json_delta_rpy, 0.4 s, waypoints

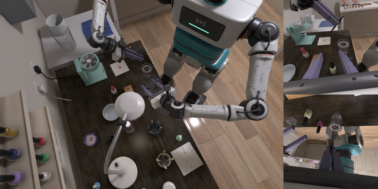R 325 -202 191, -50 58 -64, -73 -68 -5, 6. L 409 -88 138, -30 -82 -49, -94 34 0, 54. Base. Camera 755 174 994, -30 -27 -91, -61 79 -4

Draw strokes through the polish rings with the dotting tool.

{"right": {"position": {"x": -61.9, "y": 31.4, "z": -12.5}, "rotation": {"roll": 12.9, "pitch": 14.7, "yaw": -0.5}, "grip": 0.00}, "left": {"position": {"x": 0.0, "y": -0.1, "z": 0.0}, "rotation": {"roll": 0.0, "pitch": -0.1, "yaw": 0.0}}, "base": {"forward": 0.1, "left": 0.1, "turn_left": 0.0}}
